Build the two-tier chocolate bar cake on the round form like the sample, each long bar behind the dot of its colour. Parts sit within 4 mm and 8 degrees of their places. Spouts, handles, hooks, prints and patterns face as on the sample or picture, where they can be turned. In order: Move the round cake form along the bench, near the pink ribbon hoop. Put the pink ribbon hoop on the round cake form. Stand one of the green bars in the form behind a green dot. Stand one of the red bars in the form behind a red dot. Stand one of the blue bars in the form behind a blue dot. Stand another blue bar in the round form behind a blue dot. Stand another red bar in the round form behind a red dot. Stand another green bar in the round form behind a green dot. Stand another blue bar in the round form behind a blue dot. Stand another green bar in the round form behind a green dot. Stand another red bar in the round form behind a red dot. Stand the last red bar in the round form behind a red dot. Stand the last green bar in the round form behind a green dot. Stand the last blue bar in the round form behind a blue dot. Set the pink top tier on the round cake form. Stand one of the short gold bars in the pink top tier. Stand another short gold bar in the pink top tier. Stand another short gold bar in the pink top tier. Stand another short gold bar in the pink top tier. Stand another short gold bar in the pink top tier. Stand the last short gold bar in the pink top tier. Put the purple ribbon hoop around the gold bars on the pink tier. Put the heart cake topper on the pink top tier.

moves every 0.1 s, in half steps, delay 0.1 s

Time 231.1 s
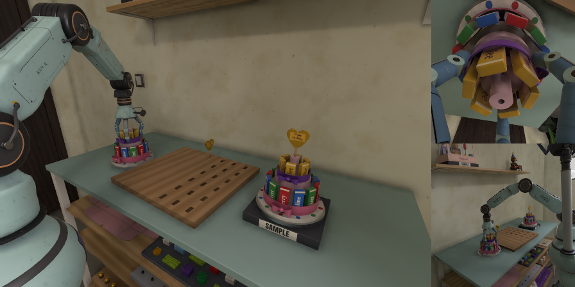C520 R398579489501600499427500432087t500446647i542524647m455525647e397476413

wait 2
Rt500506500i492497499m508494499
Rt500502500i497499500m503498500
Rt500499500i501500500m499501500
Rt500497500i503501500m498502500
Rt500495500i504502500m496502500
Rt500494500i508505500m494503500
Rt500498500m496503500
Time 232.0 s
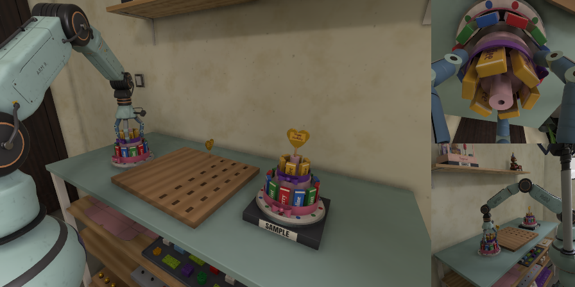C520 R398580489501600499427500432095t500441647i546526647m452527647e397476413

Ri504503500m498502500
R500496500
R502478500t500501500
R504454500500502500500t500508500i495498500m505497500
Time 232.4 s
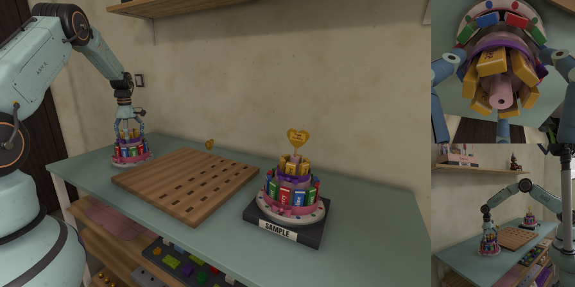C520 R398579489501600499427500432102t500440647i551529647m449530647e397476413

R510426498500504500500t500513500i490495500m510494500
R518412498500508500500i490494500m510494500
R530438499500512500500i490494500m510494500
R542476499500518500500t500503500i490494500m510494500
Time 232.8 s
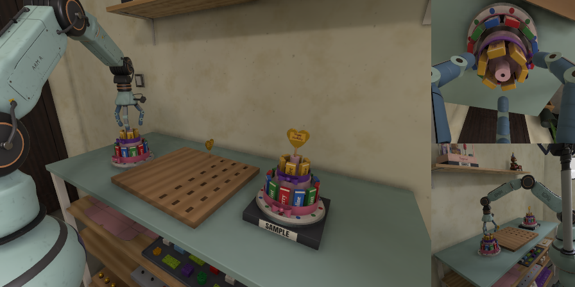C520 R403562488501600499423500436078t500453647i541524647m459523647e398470407

R554496499500524500500t500511500i490494500m510494500
R564500497500528500500t500512500i489494500m511494500
R572500494500530498500t500512500i489494500m511494500
R578500494502532498500t500513500i489494500m511494500
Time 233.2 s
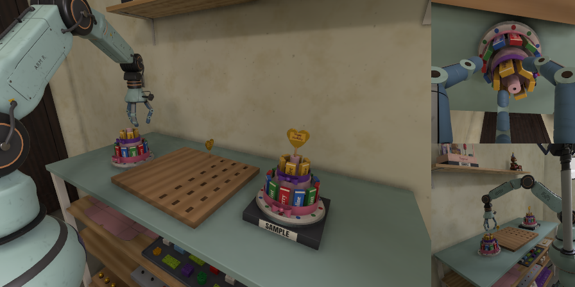C520 R414561488500600499413500451054t500464647i530517647m470517647e402470407

R580500496502534500500t500513500i490494500m510494500
R578500496502534500500t500506500i495497500m505497500
R578500496500534498500t500505500i496498500m504498500
R576500496500532498500t500504499i495497498m505497498
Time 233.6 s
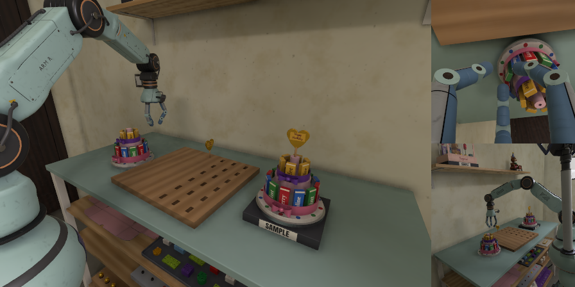C520 R434561487501600500402501478030t500476647i520512647m481511647e412473407

R576502494502532500500t500501499i499499499m501499499
R578500496502534500500t500501500
R580500496502534498500m499501501
R580502496502534498500
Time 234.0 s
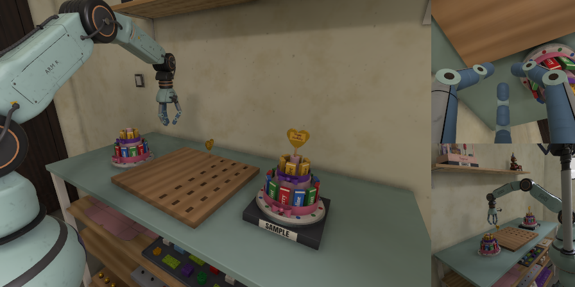C520 R449561486501600501400501500026t500479646i518510646m482510646e418475407

R576500494500534500500
R576500494500532500500
R578500496502532498500
R580500496502534498500
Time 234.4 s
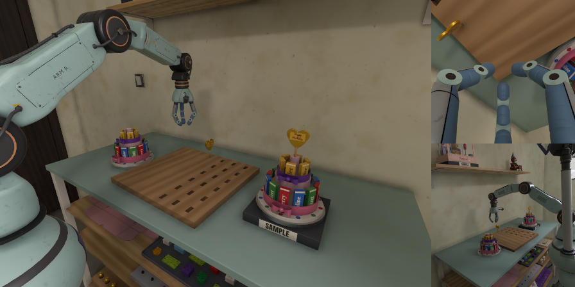C520 R466561485501600501403501525026t500479647i518511646m482511647e426481408

R576502496502532500500
R570502496502530500500
R562500497502528500500
R554500497502524500500
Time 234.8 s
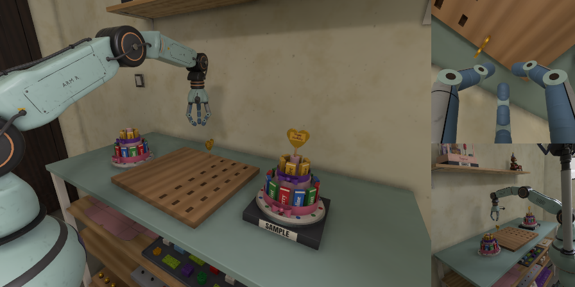C520 R483561485501600502412500548026t500479647i518511646m482511647e435490409

R540504499500516500500
R528510499500512500500
R516534500
R508554500500504498500
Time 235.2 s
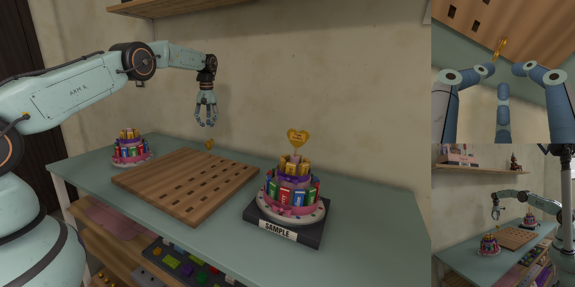C520 R491565484501600503419500558026t500479647i518511646m482511647e441500411

R504556500
R502540500
R500520500
hold
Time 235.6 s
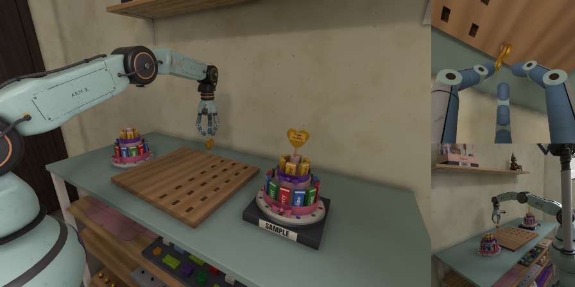C520 R491574484502600502419500559026t500479647i518511646m482511647e441502411

hold
hold
R500504500500500502500
R500512500498500502500
R502524500496498502500
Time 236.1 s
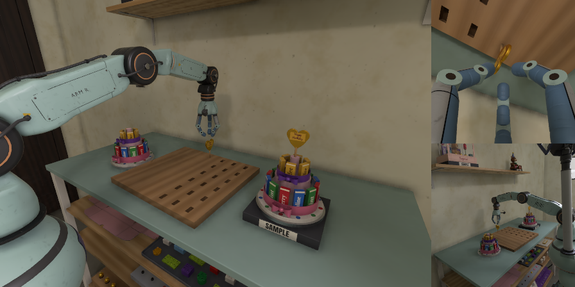C520 R491574484501600502419500559026t500479647i518511646m482511647e441502411

R502536500496498502500m501499500
R502540500498500502500t500504498i496498498m506496497
R500540500t500502500i498499501m502499500
R500528500t500504498i495497498m505497497
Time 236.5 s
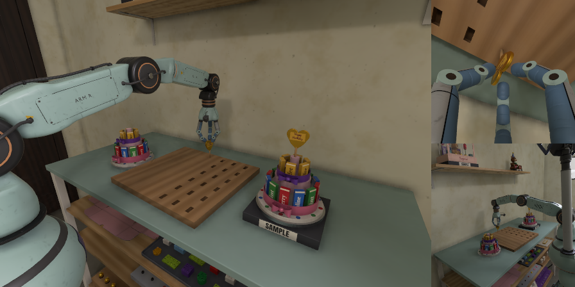C520 R492583484500600500419500559020t500481646i516509646m485509646e443509413

R500514500t500502501i499499501m502499501
R500506500t500503501i497498501
Rt500502501m501499501
Rt500504500i496498500m503498500
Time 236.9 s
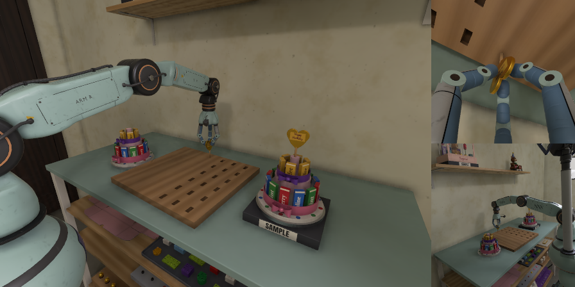C520 R492585484500600500419500559015t500484647i514508647m487507646e443510413

Rt500505500i495497500m504498500
Rt500505500i495497500m504498500
Rt500499500i495497500m504498500
Rt500499500m499500500
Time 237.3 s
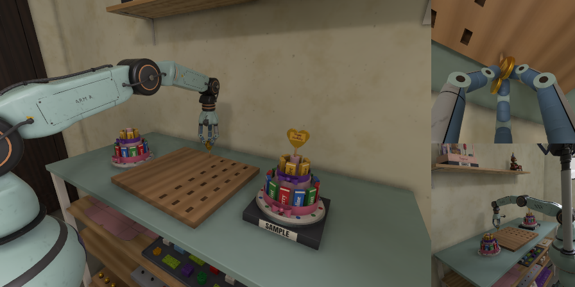C520 R492585484500600500419500559008t500488647i510506647m490506647e443510413

Rt500507497i494496496m505496497
Rt500513494i490494493m511493493
R500498500t500516492i487491490m515490490
R500492500
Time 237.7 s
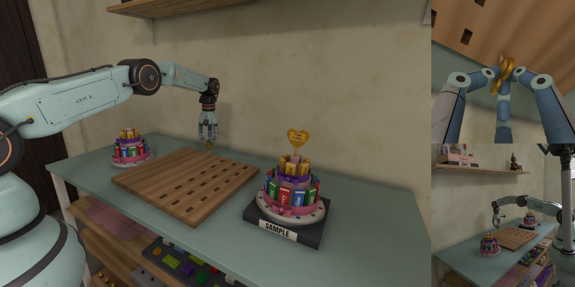C520 R492585484500600500419500559002t500489646i506505646m494505645e443510413

R500482500
R496454500500502500500t500513493i489490492m512490492
R488424502500506500500
R464396503498516500500
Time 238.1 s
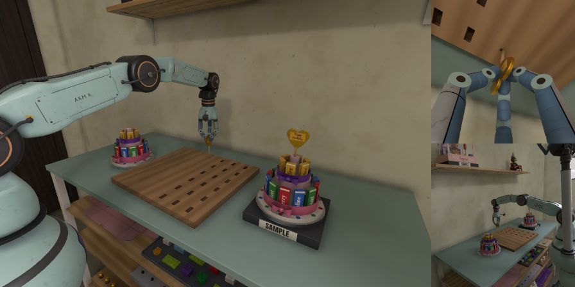C520 R491575484500600500420500560002t500489646i506505645m494505645e442505412

R440380503498528502500
R410380506498540502500i489490492m511490492
R386388509498552500500
R372414509498558500500
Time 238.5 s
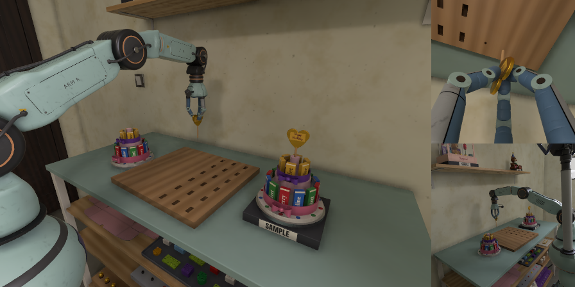C520 R476552485500600500437500578002t500489646i506505646m494505645e435492411

R370446509496560502500t500514493i490489492m510489492
R370474509496562502500
R370494511496562500500
R370500509496562500500
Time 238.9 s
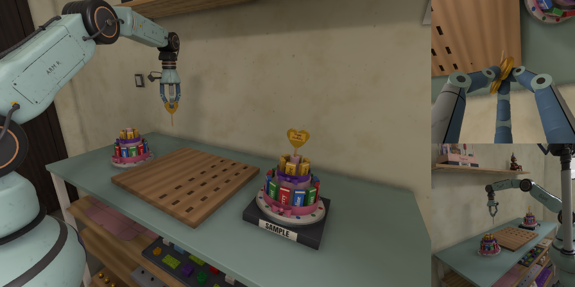C520 R443542487499600498484502599002t500489647i506504645m494504645e416474407

R370500509498562500500
R374500509498560500500
R376500509498558502500
R386502509496554502500
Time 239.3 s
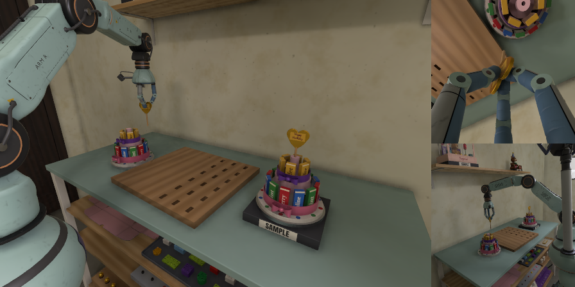C520 R418542489499600497524503597002t500489647i506504645m494504645e406470406

R406500508496546500500t500515492i491489493m509489492
R434500505498532500500
R462500503500518500500
R484500500500508500500
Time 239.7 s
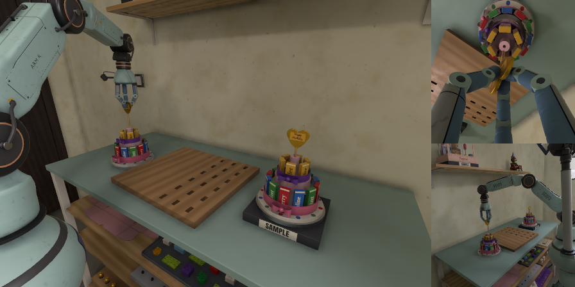C520 R400542490498600496551505586002t500489647i506504646m494504645e398469406

R496500500500502502500
hold
hold
Ri492489493m508488492
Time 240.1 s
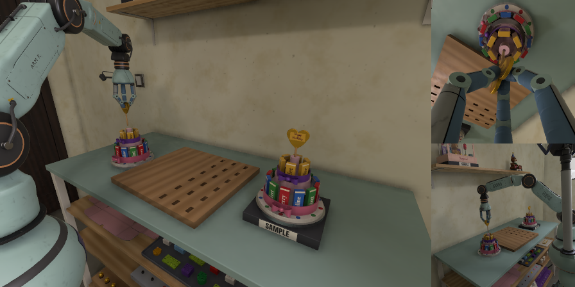C520 R399542490497600496553505584002t500489647i506504646m494504645e397469406

hold
R502500500500502500500
R502500500500504500500
R502502500500506500500
R502508500i493489494m508488493
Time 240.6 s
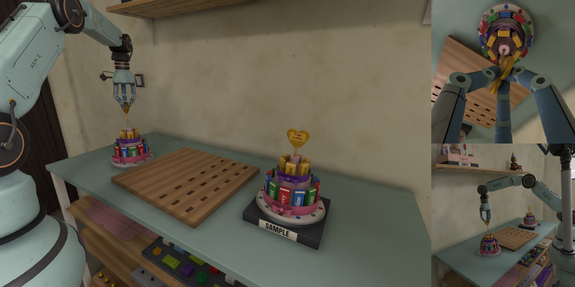C520 R399542490497600496556505583002t500488647i506504646m494504645e397469406

R502516500500502500500
R502522500
R500520500
R500514500
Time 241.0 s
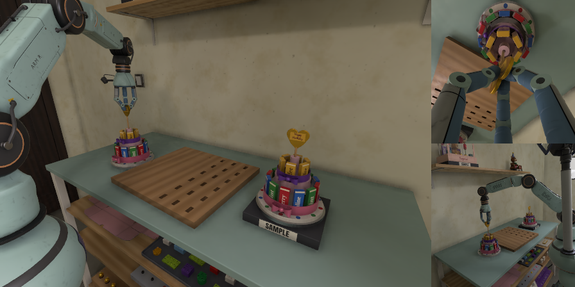C520 R399546490497600496556505582002t500489647i506504646m494504645e398469407

R500510500
Rt500516491i494489494m507488493
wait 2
R500500500
R500490500
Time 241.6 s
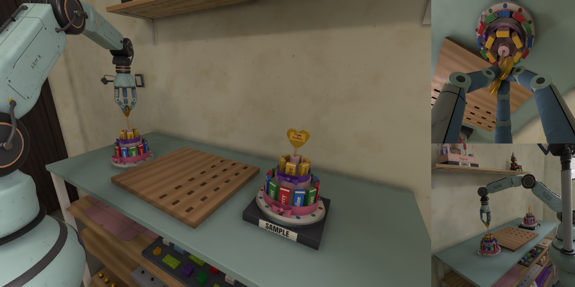C520 R399546490497600496556505582001t500489647i506504646m494504645e398470407

R500482502
R500478500
R500486500
hold
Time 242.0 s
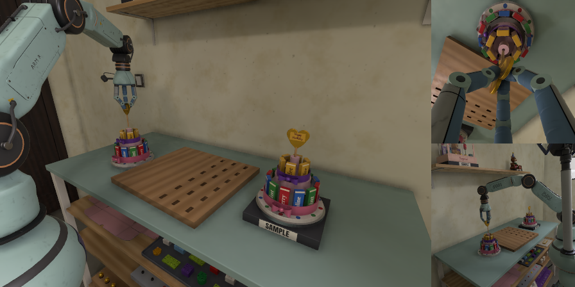C520 R400543490497600496556505582002t500488647i506504646m494504645e398469407

Ri495489495
hold
hold
R500500500502502502500
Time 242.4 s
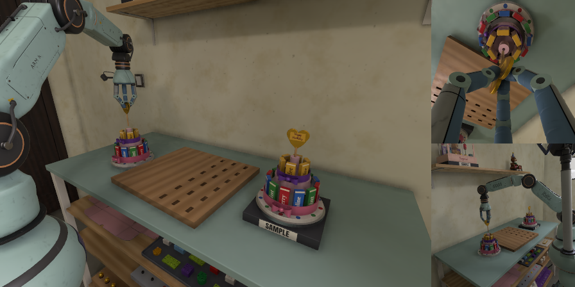C520 R399542490497600496556505582002t500488647i506504646m494504645e398469407

hold
R500502500
R498508500
R498516500502500500500
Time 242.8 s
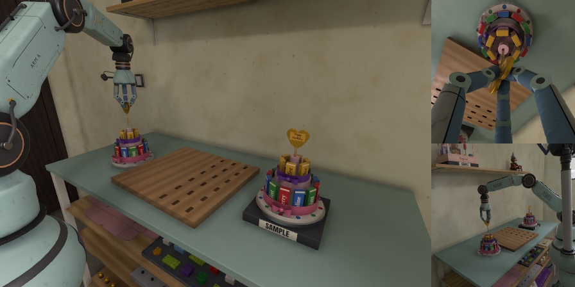C520 R399543490496600497557505582002t500488647i506504646m494504645e398469406

R500520500
R502518498
R500514500
hold
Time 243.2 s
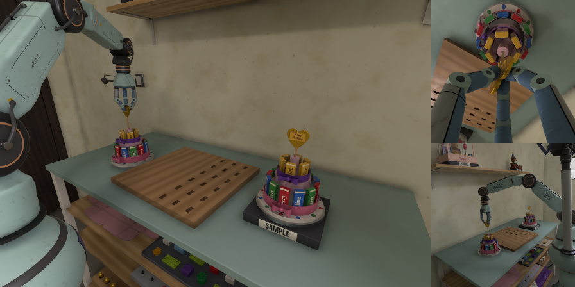C520 R399547490496600498557504582002t500488647i506504646m494504645e398469406

R500504500
hold
Rt499517490m506488494
hold
R500506500
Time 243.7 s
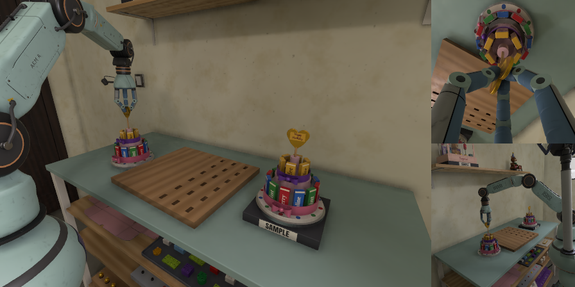C520 R399547490496600498557504582002t500489647i506504646m494504645e398469406

R500514500
R500522500
R500528500
R500526500
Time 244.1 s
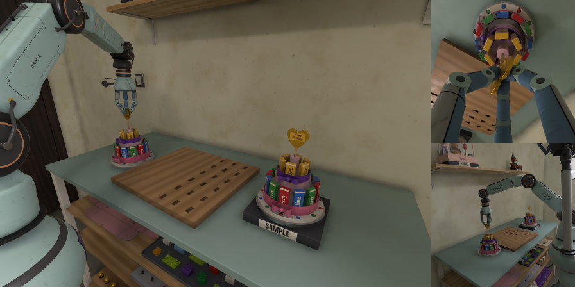C520 R399551490496600498557504582002t500489646i506504646m494504645e398469407

R500520502
R500514500
hold
hold
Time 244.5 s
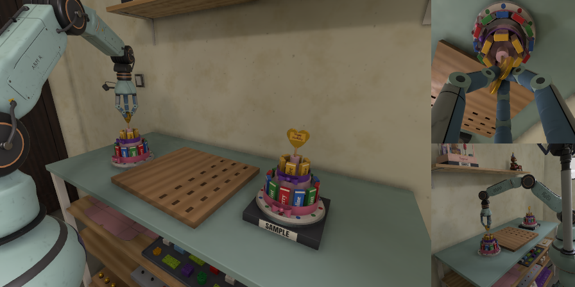C520 R399553490496600498557504582002t500488647i506504646m494504645e398470407

Rt500513493i495494496m506493495
Rt500504498i499497499m502497499
Rt500499500i501500500m499500500
Rt500497500i503501500m497501500
Rt500495500i505502500m495502500
Rt500492499i511506500m490505500
Rt500494500m491505501
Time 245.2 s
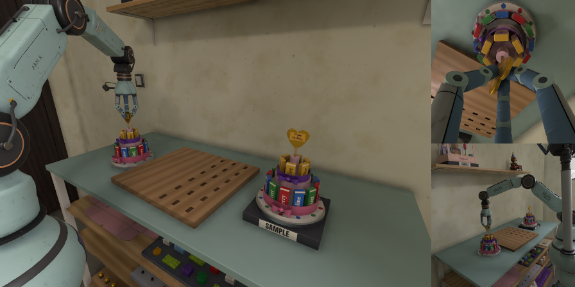C520 R399554490496600498557504582008t500485647i509505646m491506645e398470407

Rt500498500i506503501m494503501
R500496500
R500486502
R498472500
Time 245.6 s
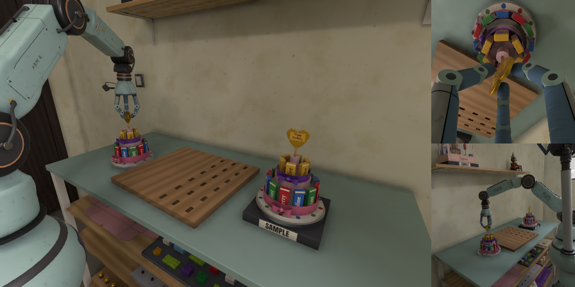C520 R399553490496600498557504582024t500480647i518510647m483510646e398470407

R488452498
R470440499
R430460496
R392488492
